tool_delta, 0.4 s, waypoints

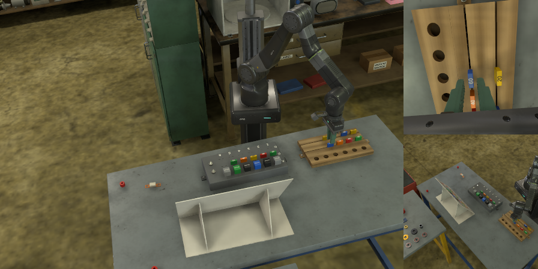R 454 1337 1499, 0 100 0, -22 0 98, 20. Base. Camera 1406, -6 64 76, 100 9 0

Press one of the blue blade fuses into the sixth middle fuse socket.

R499500516500500500500 B500500500
